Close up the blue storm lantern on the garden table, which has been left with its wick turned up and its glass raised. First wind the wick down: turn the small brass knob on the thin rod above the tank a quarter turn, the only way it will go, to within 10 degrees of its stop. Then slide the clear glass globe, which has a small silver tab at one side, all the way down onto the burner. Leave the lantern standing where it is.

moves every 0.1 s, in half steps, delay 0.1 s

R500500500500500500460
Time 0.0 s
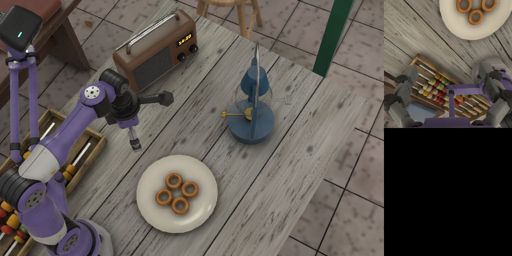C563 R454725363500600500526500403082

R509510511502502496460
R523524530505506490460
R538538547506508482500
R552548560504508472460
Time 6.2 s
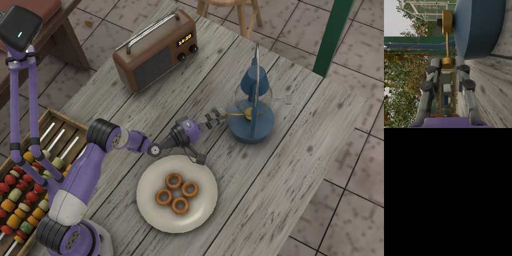C563 R505769396587504549500600492019

hold
hold
R500500500500500500517
hold
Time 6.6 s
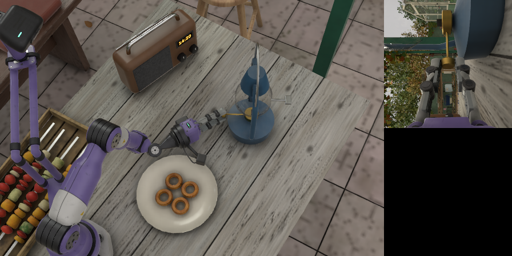C563 R505769396587504549500600493019

hold
hold
hold
hold
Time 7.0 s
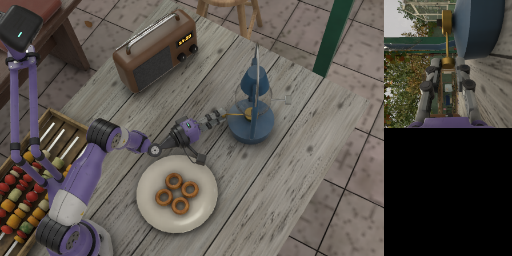C563 R505769396587504549500600493024

hold
hold
R487496489501498506500
R471494475503498512500
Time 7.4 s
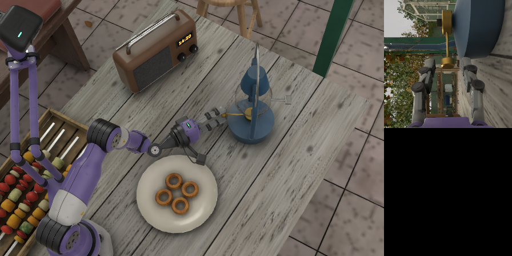C563 R505769396587504549500600493036

R471492464506496522500
R481488453511498530500
R495488445515504533500
R510492440517510532491
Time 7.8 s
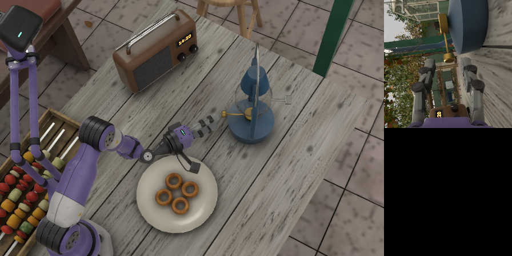C563 R499767388584515552484599497036

R529492440518516529500
R543490444521520527500
R555490448522522524500
R566486451521524520500
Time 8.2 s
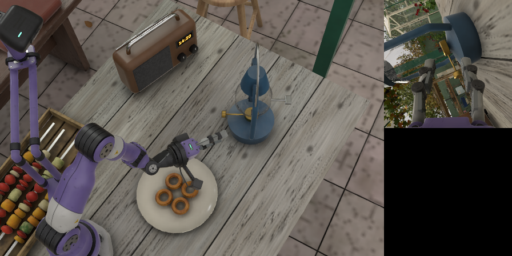C563 R505766376585527546463592514036

R579478452523524519500
R587472454525522518500
R592462459525518518500
R591454466524512516500
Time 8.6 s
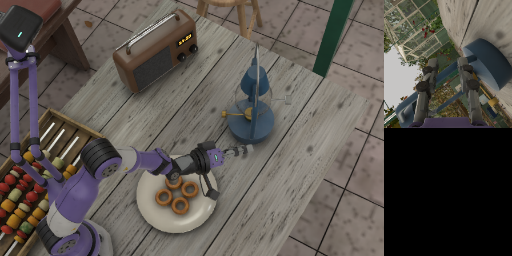C563 R524760364588533535454580540027

R588446479523504519500
R582442497524496521500
R566446521523490523500
R547456539524486525500
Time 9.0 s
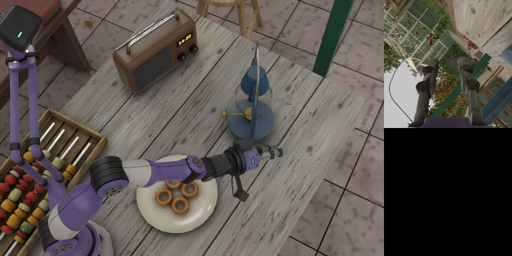C563 R541750361584538539446566552027

R535464551526486524500
R530470554525484522500
R527474552527482518500
R523480549533484515500
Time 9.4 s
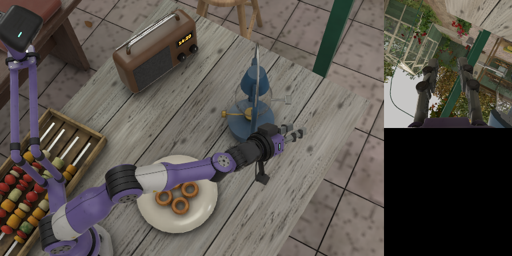C563 R551741372569543558428542555027

R514488554535484512500
R506494557535484507500
R496500556531488505500
R490506548524490504500
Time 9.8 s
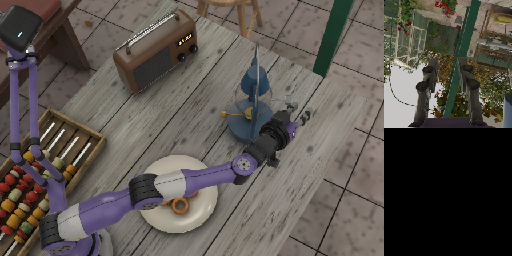C563 R553738382559534573419524554027

R492504528513494502500
R497502511
hold
hold
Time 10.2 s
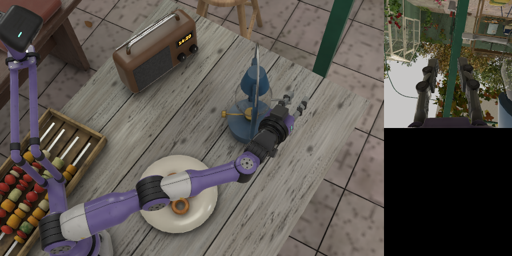C563 R552738389555526579417517552027

R501520502
R502540503
R502546503
R501542502
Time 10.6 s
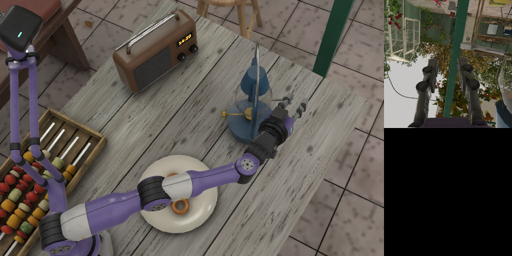C563 R552744389555526579417517552027

R500542500
R500538500
R500528500
R499520498
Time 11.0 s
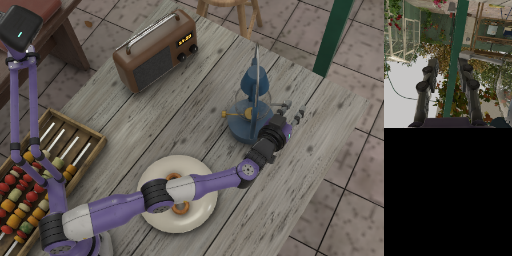C563 R552751389555526579417517553027

R499512498
hold
hold
R502490492
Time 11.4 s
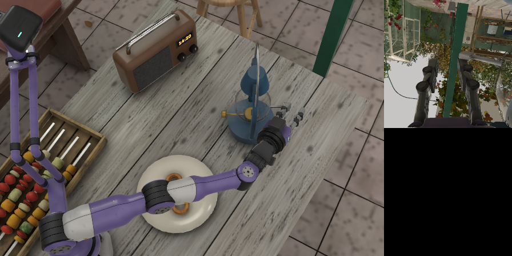C563 R552753389555525579417517553027

R505474481498500501540
R509470453500500500540
R514476426500500500540
R513480425500500500540
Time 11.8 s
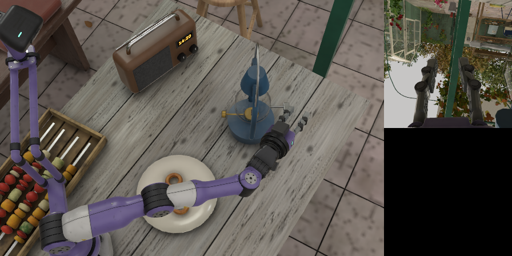C563 R554748380555526579417517553047

R511486437500500500535
R506492464
R502498487
hold
